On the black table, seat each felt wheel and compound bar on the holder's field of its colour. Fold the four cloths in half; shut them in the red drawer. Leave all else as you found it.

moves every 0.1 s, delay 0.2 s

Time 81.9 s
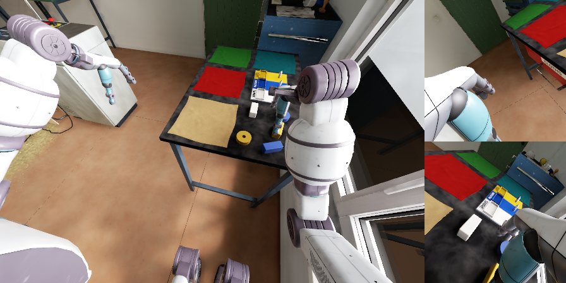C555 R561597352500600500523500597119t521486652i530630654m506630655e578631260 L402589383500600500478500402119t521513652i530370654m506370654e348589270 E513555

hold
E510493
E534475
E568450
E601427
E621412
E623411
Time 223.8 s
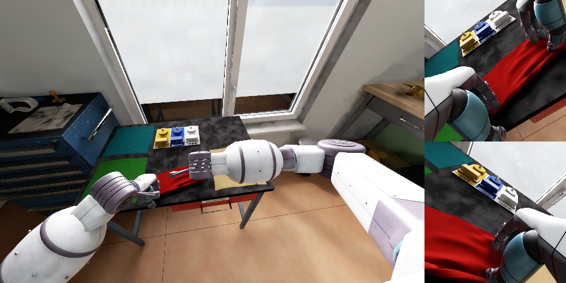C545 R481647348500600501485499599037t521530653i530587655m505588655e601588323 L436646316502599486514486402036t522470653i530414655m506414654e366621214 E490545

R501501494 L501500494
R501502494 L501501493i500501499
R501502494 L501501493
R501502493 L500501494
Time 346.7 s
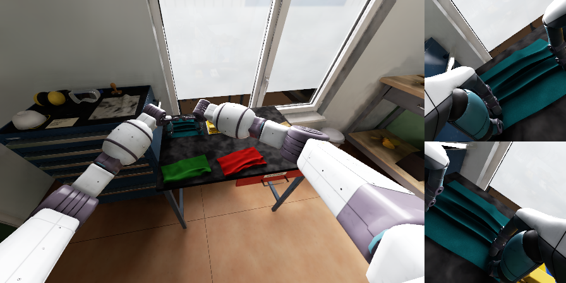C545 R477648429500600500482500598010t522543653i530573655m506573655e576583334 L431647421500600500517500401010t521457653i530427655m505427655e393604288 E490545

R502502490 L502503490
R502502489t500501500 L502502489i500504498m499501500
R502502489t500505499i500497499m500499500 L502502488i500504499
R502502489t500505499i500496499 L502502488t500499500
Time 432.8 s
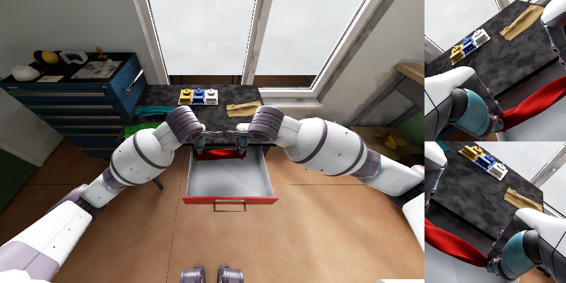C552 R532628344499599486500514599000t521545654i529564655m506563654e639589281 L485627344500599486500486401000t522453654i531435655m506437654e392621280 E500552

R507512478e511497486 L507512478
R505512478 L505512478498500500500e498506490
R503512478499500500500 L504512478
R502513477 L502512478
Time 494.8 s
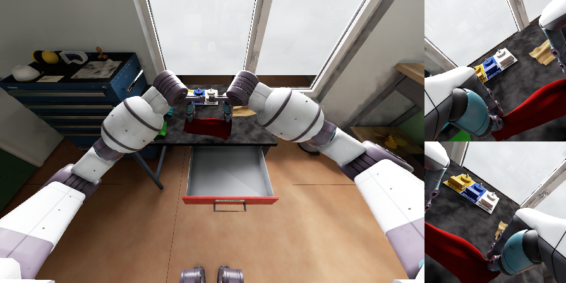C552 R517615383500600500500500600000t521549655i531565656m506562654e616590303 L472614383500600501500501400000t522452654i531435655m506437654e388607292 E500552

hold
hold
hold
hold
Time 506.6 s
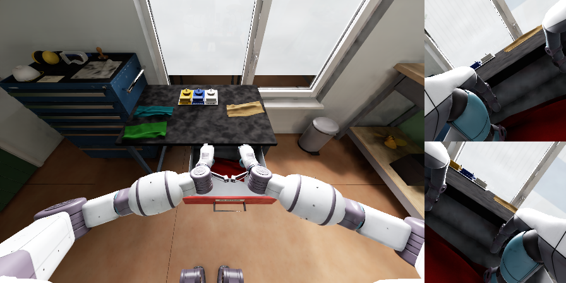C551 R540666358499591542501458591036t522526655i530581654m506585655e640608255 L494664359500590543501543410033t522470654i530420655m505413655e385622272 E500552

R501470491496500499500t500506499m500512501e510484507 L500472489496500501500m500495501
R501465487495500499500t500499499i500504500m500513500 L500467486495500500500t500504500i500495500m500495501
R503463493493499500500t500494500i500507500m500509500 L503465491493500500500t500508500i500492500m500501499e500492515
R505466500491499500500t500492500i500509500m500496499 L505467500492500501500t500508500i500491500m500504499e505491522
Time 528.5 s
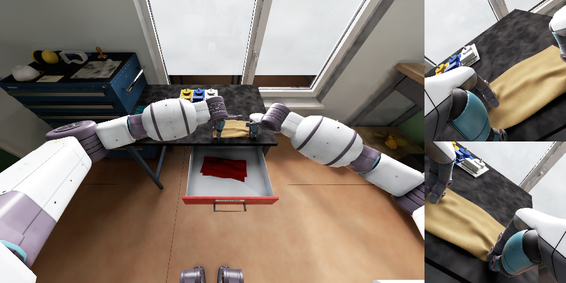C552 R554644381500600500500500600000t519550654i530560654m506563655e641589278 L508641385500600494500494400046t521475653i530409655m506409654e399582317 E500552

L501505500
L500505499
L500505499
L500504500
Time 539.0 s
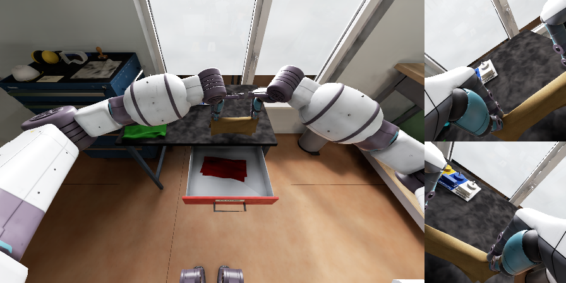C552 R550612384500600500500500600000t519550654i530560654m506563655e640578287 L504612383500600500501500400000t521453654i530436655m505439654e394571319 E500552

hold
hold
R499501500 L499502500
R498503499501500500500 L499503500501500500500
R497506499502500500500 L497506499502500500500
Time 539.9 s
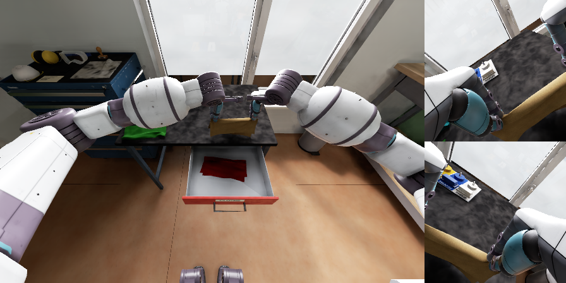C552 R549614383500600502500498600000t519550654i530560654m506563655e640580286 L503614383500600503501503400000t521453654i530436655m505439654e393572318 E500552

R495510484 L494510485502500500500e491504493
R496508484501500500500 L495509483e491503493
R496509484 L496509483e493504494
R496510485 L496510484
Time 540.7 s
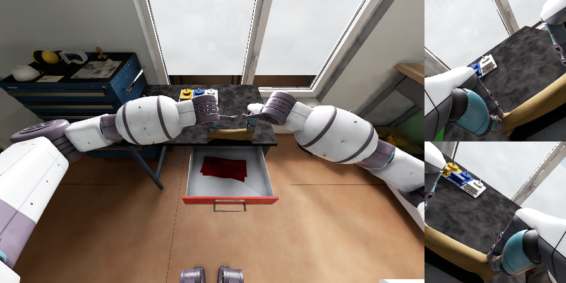C552 R545622372500600506500494600000t519550654i530560654m506563655e642584280 L499622372500600507501507400000t521453654i530436655m505439654e386577312 E500552

R498512486 L498512486
R498513486 L498513487
R498514487 L497514487
R498514488 L498514488e497505495
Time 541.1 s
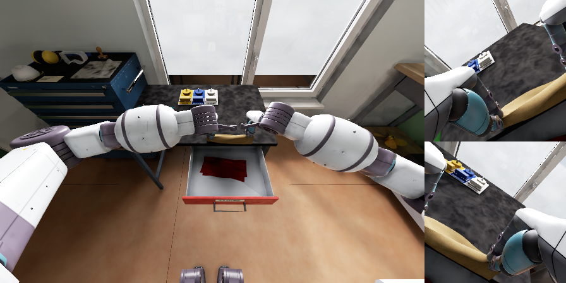C552 R544627366500600507500493600000t519550654i530560654m506563655e644586277 L498627366500600507500507400000t521453654i530436655m505439654e384581309 E500552

R499514488501500500500 L499515488501500500500e497505495
R500516489 L500516490
R500517490501500500500 L500517490501500500500
R500517491501500500500 L500516491
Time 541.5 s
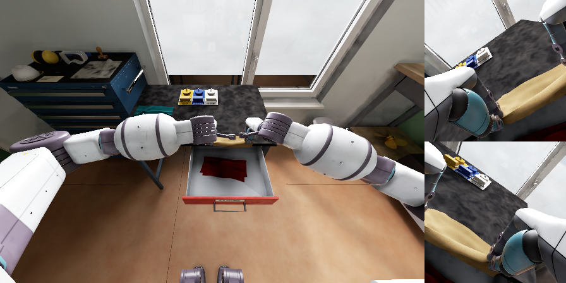C552 R543633361500600507500493600000t519550654i530560654m506563655e645588273 L497633361500600508501508400000t521453654i530436655m505439654e383583307 E500552

R500517491501500500500 L500517490501500500500
R500517491501500500500e503503492 L500517490502500500500
R500516491502500500500e503502492 L500516491
R500516491 L500517491
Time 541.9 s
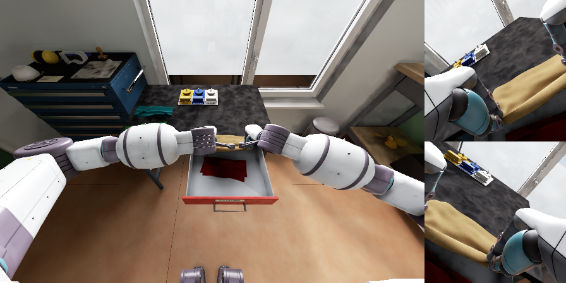C552 R543640357500600508500492600000t519550654i530560654m506563655e645590269 L497640357500600509501509400000t521453654i530436655m505439654e383588304 E500552

R500517491500500500500 L500517492e500506496
R500518492499500500500 L500517492
R500517493499500500500 L500517493499500500500
R500517493499500500500 L500518493498500500500
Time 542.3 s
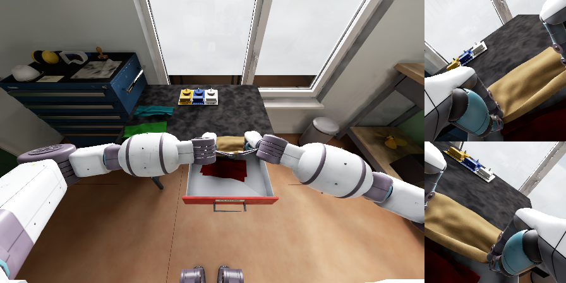C552 R543647354500600510500490600000t519550654i530560654m506563655e646592266 L497647354500599510501510401000t521453654i530436655m505439654e382591302 E500552

R500518493498500500500 L500517493
R500517492498500500500 L500516492498500500500
R500516490498500500500 L500516490498500500500e500504497
R500513488497500500500 L500513489497500500500
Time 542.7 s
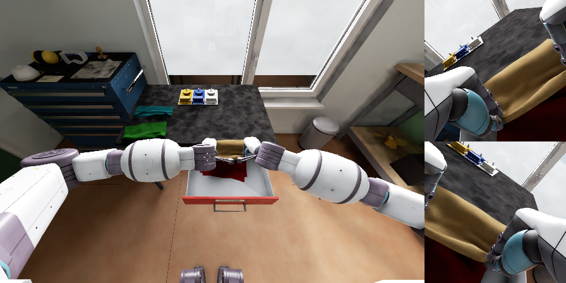C552 R543654351500600508500492600000t519550654i530560654m506563655e646594264 L497654351500600509501509400000t521453654i530436655m505439654e383594300 E500552

R500511488496500500500 L500511488496500500500
R500509487495500500500 L500509486495500500500
R500509486495500500500e502498499 L500509485495500500500
R500508485495500500500 L500508485495500500500
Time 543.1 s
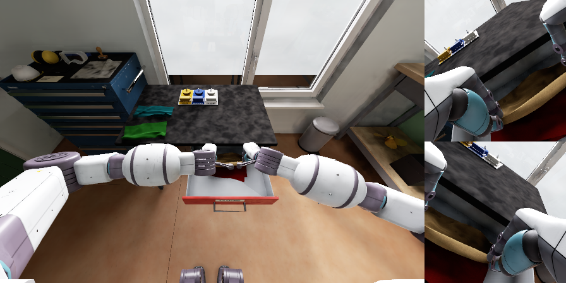C552 R543659346500600504500496600000t519550654i530560654m506563655e646596262 L497660346500600504501504400000t521453654i530436655m505439654e383596298 E500552

R500507484495500500500 L500508485495500500500
R500507484494500500500 L500506485495500500500
R500506484495500500500 L500505484494500500500
R500505484495500500500 L500505484495500500500e499500499
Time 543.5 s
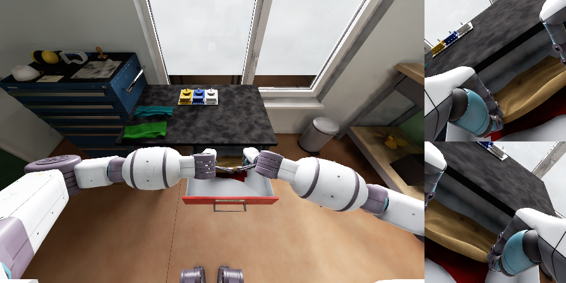C552 R543663339500600497500503600000t519550654i530560654m506563655e646595261 L497663340500600497501497400000t521453654i530436655m505439654e383598297 E500552

R500504484495500500500 L500505484495500500500
R500504485495500500500 L500504484495500500500
R499505484495500500500 L500504484494500500500
R499505484495500500500 L500505483495500500500
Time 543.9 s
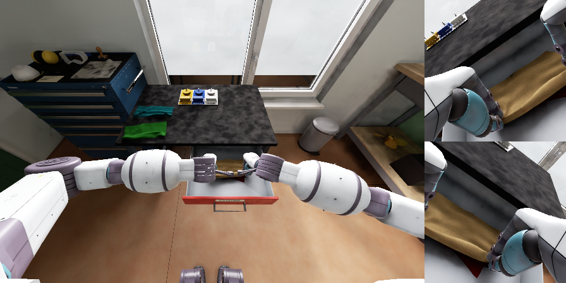C552 R543665333500599490500510599000t519550654i530560654m506563655e647595260 L497665333500600490501490400000t521453654i530436655m505439654e382599296 E500552

R500505484495500500500 L500506484495500500500
R501506484494500500500e502497499 L500506484495500501500
R501506484495500500500e502497499 L500506485495500501500
R500507485495500500500 L500507484495500500500
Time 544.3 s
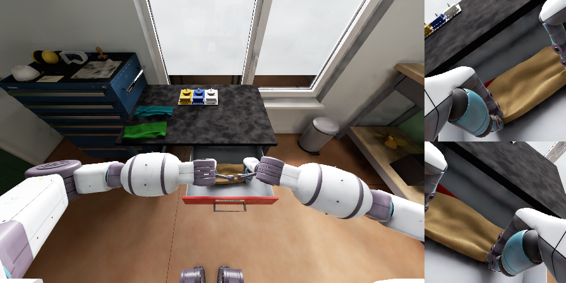C552 R543667326500599483500517599000t519550654i530560654m506563655e648595258 L497668326500599483501483401000t521453654i530436655m505439654e382601294 E500552

R499508484495500500500 L500507485495500500500e498502498
R499506487496500500500 L500506487497500500500e499501498
R500505490 L500505490498500500500e499501498
R500504493499500500500 L500505492
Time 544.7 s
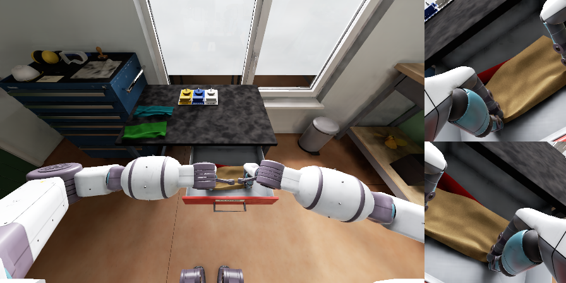C552 R543670319500597476500524597000t519550654i530560654m506563655e648595257 L497670319500597476501476403000t521453654i530436655m505439654e382602292 E500552

R500503496 L500503496499500500500
R500501498 L500501498
hold
hold
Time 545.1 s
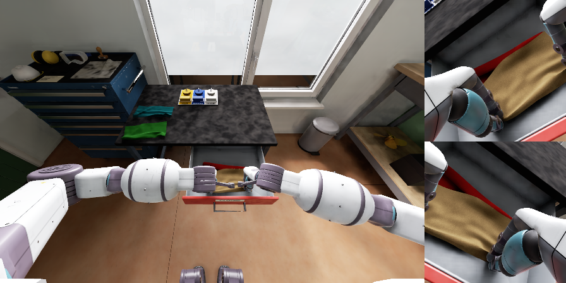C552 R543672316500597474500526597000t519550654i530560654m506563655e648595256 L497672316500597475501475403000t521453654i530436655m505439654e382603292 E500552

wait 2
R500500501t503513495i499495498m500498498 L500500501t501486496i499509497m501501499
R500499501t503502498i500506501m500506499 Lt501496498i500496501m500493500
R500499501t503490499i500515501m500512500 L500499501t500507499i500488500m500488500
R500499501t503488500i500519501m500516501 L500499501t500512499i500490499m500488500
R500499502t502487501 L500499502t500514500i500484498m500487500
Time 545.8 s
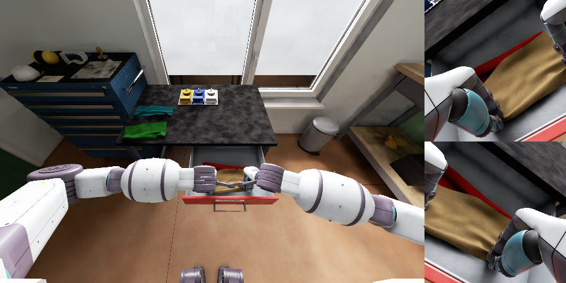C552 R543672316500597474500526597000t519549654i530560654m506564654e648595256 L497672316500597474501474403000t521453654i530436655m506437654e382603292 E500552

Rt500492500i500510499 L500499502t500508500i500489499
R500499501m500502500 Lt500502500i500494500
R500499501 L500499501
hold
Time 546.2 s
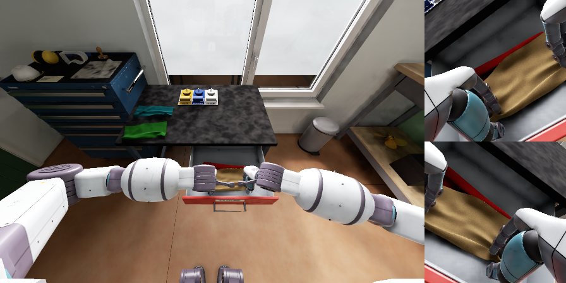C552 R543671316500597474500526597022t521537654i530579655m506580655e648595256 L497672316500597474501474403023t521465653i530421654m506422654e382603292 E500552

hold
R500498501 L500498501
R500496501 L500496501
R500493502 L500493502
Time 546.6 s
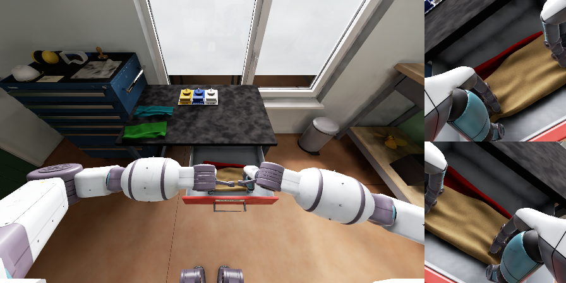C552 R543671316500597474500526597024t522536653i530580654m506580655e648595256 L497671317500597474501474403024t521464653i530420654m506420654e382603292 E500552

R500492502 L500491502
R500489503 L500489503
R500488504 L500488504
R500488504 L500489504
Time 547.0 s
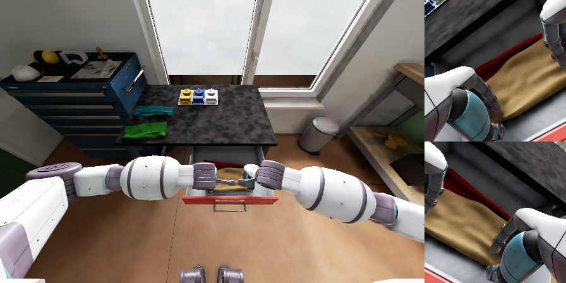C552 R543668317500597474500526597024t522536653i530580654m506580655e649595257 L497669317500597474501474403024t521464653i530420654m506420654e382602293 E500552

R500490504 L500490504
R500486507 L500486506e499492507
R500480510 L500480510e500488510
R500476511 L500476512e500488510
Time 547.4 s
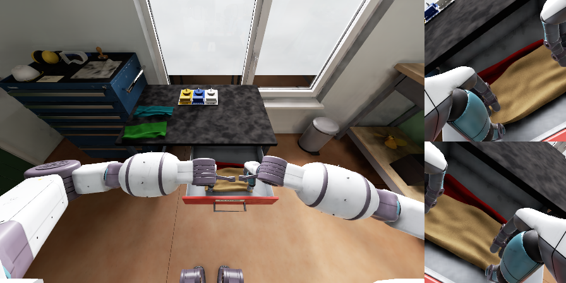C552 R543664319500597474500526597024t522536653i530580654m506580655e649593258 L497664319500597474501474403024t521464653i530420654m506420654e382600294 E500552

R500477511 L500477511e500490509
R500483509 L500483508
R500489505 L500489505
R500495502 L500495502
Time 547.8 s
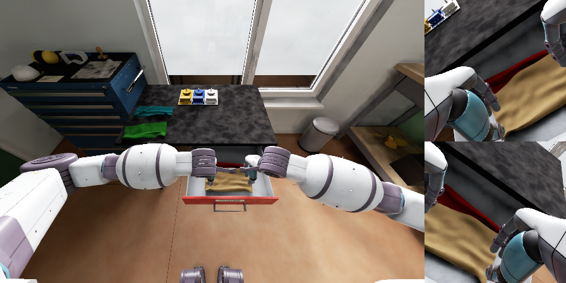C552 R543655323500597474500526597024t522536653i530580654m506580655e649591262 L497655323500597474501474403024t521464653i530420654m506420654e382596298 E500552

hold
hold
hold
R499498502t500496500i500504500m500504500 L499498503t500504500i500496500m500496500
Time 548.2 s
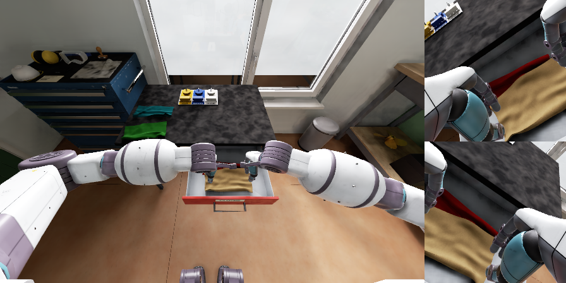C552 R543652324500597474500526597024t522536653i530580654m506580655e649590263 L497652324500597474501474403024t521464653i530420654m506420654e382595299 E500552

R498494505501500500500t500493500i500507500m500507500 L498494506501500500500t500507500i500493500m500492500
R496488510502500500500t500490500i500510500m500510500 L496488510502500500500t500510500i500490500m500490500
R494483515503500500500e496496513 L495483514503500500500
R492477521504500500500 L493477521504500500500
R491472526504500500500 L491472526505500500500e492480507
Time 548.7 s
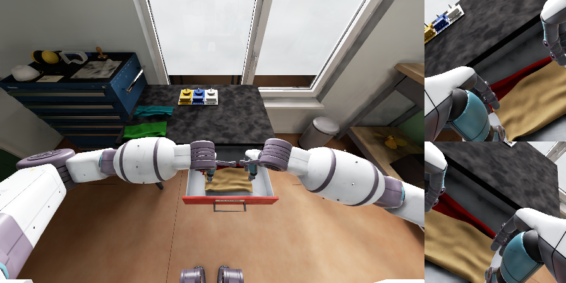C552 R542649326500597475500525597037t521529653i530587654m506587655e648590264 L496650326500597476501476403037t521470653i530413654m506413654e381593299 E500552

R488470528504500500500 L488470528505500500500
R484470529505500500500 L484470528504500500500
R478475527505500500500 L478475526504500500500
R472479526505499500500 L472479525505500500500
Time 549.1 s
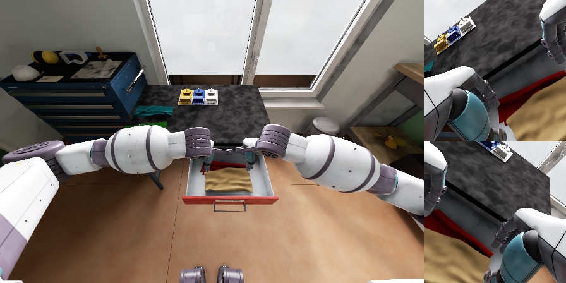C552 R539639336500598481500519598045t521525653i530591654m506591655e644589272 L493639336500598482501482402045t521474653i530409654m506409654e378586302 E500552

R466485523504499499500 L466485522504500500500e472481485
R462489521504499499500 L463490520504499499500e470481481
R459493519504499500500 L460493519504499499500e469482478
R459495518504499500500e464509529 L459494517504499500500e470484476
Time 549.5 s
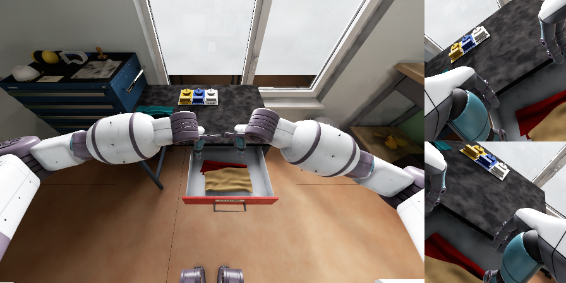C552 R528630347500599487499513599045t521525653i530591654m506591655e634592284 L482630347500599488501488401045t521475653i530409654m506409654e369579298 E500552

R459494519504499500500e463506529 L458494517503499500500
R459494519e462505527 L459494518503499500500
R459496518503500500500e462506525 L458496518503499500500
R458495519504499500500e462504524 L458494518503499500500
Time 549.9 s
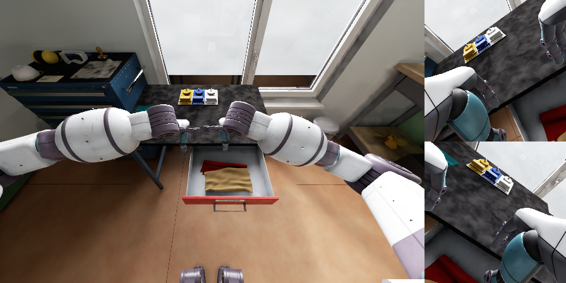C552 R511627355500600492498508600045t521525653i530591654m506591655e619596297 L465627354500600493502493400045t521475653i530409654m506409654e357571289 E500552

R459494519504499500500e462502522 L458494517503499500500
R458495518504499501500e462501520 L459494517504499500500
R458497517e462501519 L458497516503499500500
R457500515503499500500e461501518 L457500514502499500500
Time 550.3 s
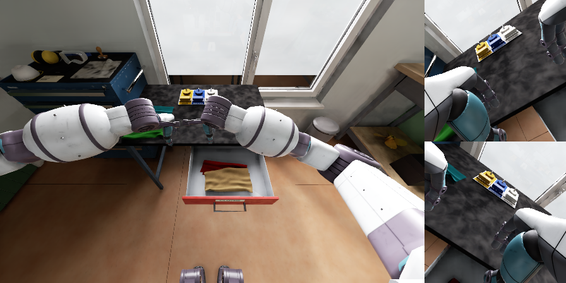C552 R494625363501600496497504600045t521525653i530591654m506591655e603597307 L448625362500600497503497400045t521475653i530409654m506409654e348565279 E500552

R456502514502499500500e460501516 L455502513
R455503513e459501513 L455504511501499499500
R455506512501499501500e459501511 L455506510501498499500
R455508511e459501510 L455507509
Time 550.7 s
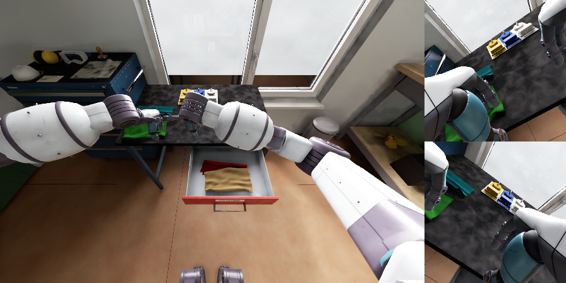C552 R476624370500600499496501600045t521525653i530591654m506591655e586597315 L430625368500600499504499400045t521475653i530409654m506409654e341560269 E500552

R456509510501499500500e459500508 L455508509
R455508510500498500500e459499507 L455508509500499500500
R455507511e459498506 L455507509501498500500
R455509510e459498505 L455508508
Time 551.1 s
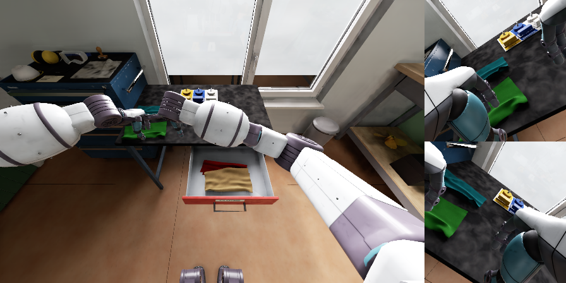C552 R458627375500600499495501600045t521525653i530591654m506591655e569598319 L412628372500600500506500400045t521475653i530409654m506409654e336556260 E500552

R455508510501499501500e459497503 L455508508
R456508510e460496502 L456507508500499500500
R463507509501499501500e466494501 L462507507
R471506507e475489504 L470505506500499500500
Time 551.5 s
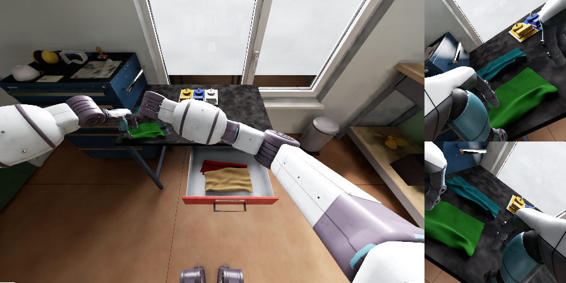C552 R439630379501600499493501600045t521525653i530591654m506591655e551596321 L393631375500600500507500400045t521475653i530409654m506409654e333552253 E500552

R480503505501499501500e486486506 L480503504
R489503503e493489506 L488503502
R495500501e498494503 L495501501
R499500500
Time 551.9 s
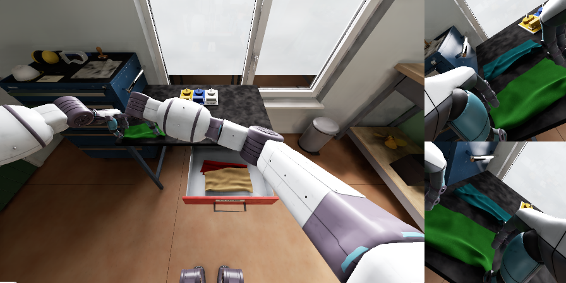C552 R426633382501600499492501600045t521525653i530591654m506591655e539592323 L380633378501600500508500400045t521475653i530409654m506409654e333551251 E500552

hold
hold
R500502500t500502500m500498500e501497502 L500502500t500497500i500501500m500501500
R500504500t500505500i500496500m500495500e502493504 L500504499t500495500i500504500m500504500
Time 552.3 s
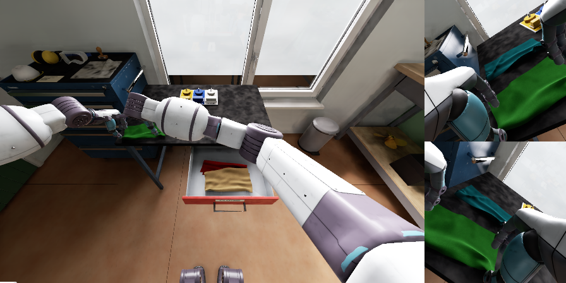C552 R425633382500600500492500600045t521525653i530591654m506591655e539590324 L379634378500600500508500400045t521475653i530409654m506409654e332551250 E500552

R500507499t500505500m500495500e503492505 L501507499
R500509499e503495503 L501510498i500504500m500504500
R501514497t500501500i500501500e502501500 L501515498t500497500i500501500m501500500
R501517497t500504500i500498500m500498500 L501517498t501500500m500501500
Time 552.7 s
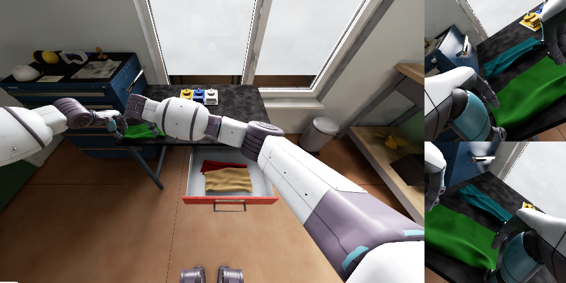C552 R425635382500600500492500600038t522529653i530588654m506587655e539588325 L379635378500600500508500400038t521471653i530412654m506412654e332551250 E500552

R500517497t500501500m500499500 L502517498t500499500i500501500
R500513498t500502500i500498500m500499500 L501513498t500495499i500504500m500502500
R500507499t500499500i500499500m500501500 L501508499t499500500i500499500m500499500
R501505499 L500505499t500501500i500501500m500501500
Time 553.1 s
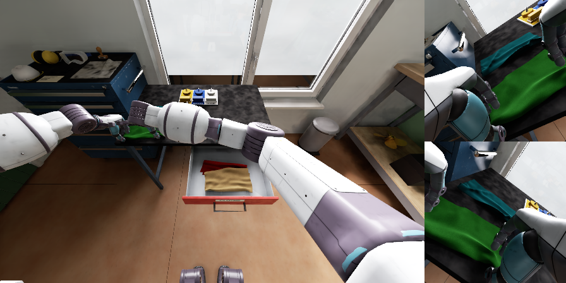C552 R425641381500600500491500600033t522532653i530586654m506585655e540590324 L380641377500600500508500400035t522469653i530413654m506414654e333553251 E500552

Li500499500
Lm500501500
L500500500
hold
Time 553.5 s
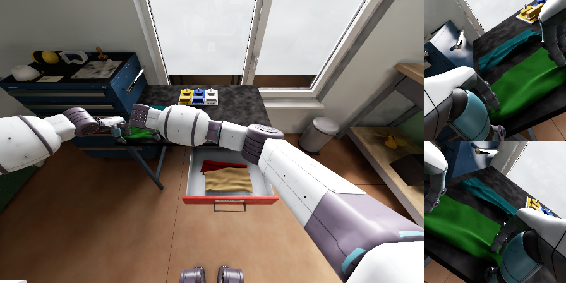C552 R425644380500600500492500600034t522531653i530585654m506585655e540591323 L380644376500600500508500400034t521469653i530415654m506415654e333554251 E500552

hold
R500502500 L500502500
R500505500 L500504500
R500506500 L500506500
R500506500 L500506500
R500504500 Lm500499501
R499504500 L500504499
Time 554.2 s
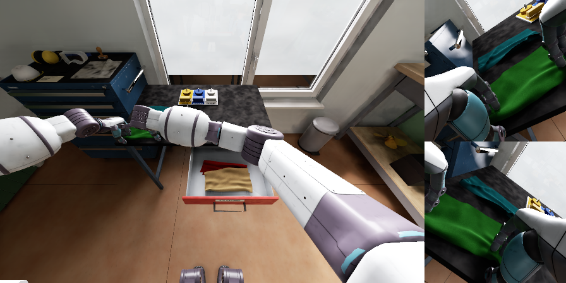C552 R425645381500600500492500600034t522531653i530585654m506585655e540592323 L380645377500600500508500400034t521469653i530415654m506415654e333555251 E500552

L500503499
L500503500
R500503500 Lm500499501
hold
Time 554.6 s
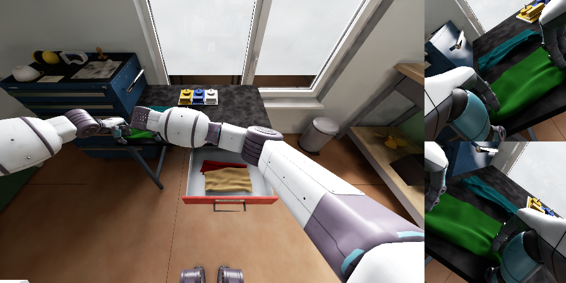C552 R425646381500600500492500600034t522531653i530585654m506585654e540592323 L380645377500600501508501400034t521469653i530415654m506415654e333555251 E500552

R500502501 L500502501
R500502502i500500501
R499502504 L499503502i500499501m500498502
R499502505 L499502503
R499503505 L499502504
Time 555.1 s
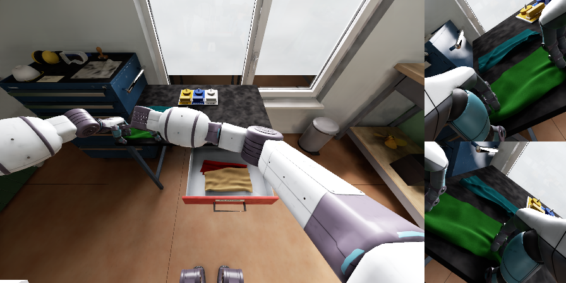C552 R425646381500600500491500600033t522531653i530584655m506584654e540592323 L380645377500600501508500400033t521469653i530415654m506416654e333555252 E500552

R500503505i500503500m500502501 L500503504m500496501
R500502505 L500503504i500499500
R500502505t500501500i500499500m500500501 Lt500499500i500503500m500501501
R500502505t500504500i500496500m500496501 L499503504t500495500i500506500m500504500
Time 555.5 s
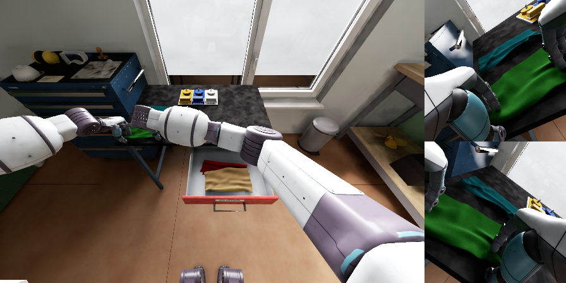C552 R425646383500600500491500600032t522531653i530583654m506584654e539592323 L380645378500600500508500400033t521469653i530416655m506417654e333555253 E500552

R500502505 L499503504m500505500
R500502504t500504500i500496500m500496500 L500503504i500507500m500505500
R500502504t500504500i500496500m500496500 L500503503t500496500i500507499m500504500
R500502504i500496500m500496500 L500503503t500496500i500506499m500504500
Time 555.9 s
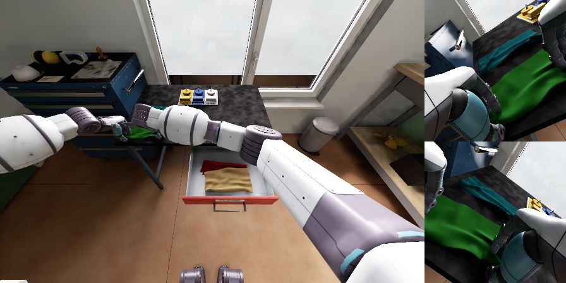C552 R425646384500600500491500600024t522534653i530580654m506578654e539592323 L379645379500600501508500400024t521465653i530421655m506421654e334556253 E500552

R500502504t500504500i500496500m500497501 L500503503t500496500i500507499m500504500
R500502504t500504500i500497500m500497501 L500502503t500496500i500505500m500504501
R500502504t500504500i500497500m500497501 L500503503t500496500i500505500m500504501
R500502504t499504500i500497501m500497501 L500503503t500496500i500505500m500504500
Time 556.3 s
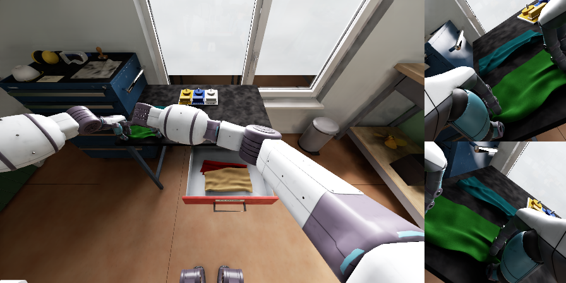C552 R425646386500600500491500600015t522538653i530574654m506573654e538591323 L379645381500600500508500400014t522461653i530427655m506427654e334556254 E500552

R500503504t499505500i500497501m500497501 L500503503t500496500i500505500m500505500
R500503504i500496501m500497501 L499503503t500496500i500505500m500504500
R500502503t500505500i500495500m500496501 L499503503t500495500i500506500m500504500
R500503503t500505500i500495500m500496501 Lt500495500i500506499m500504500
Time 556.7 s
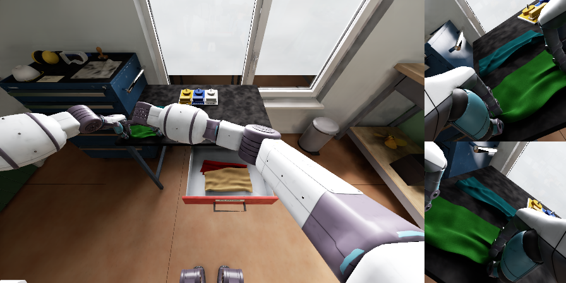C552 R424646387500600500491500600005t521543653i529569654m506568654e537591323 L379645382500600500508500400004t522457653i530433655m506432654e335557255 E500552

R500503502t500505500i500495500m500496501 Lt500493499m500504500
Rt500506499i500495499m500496500 Lt500497499m500504500
R500503500t500503499i500497499m500499500 Lt500494498m500501500
Rt501509498i500495498m500498499 Lt500489497i500507498m500502499
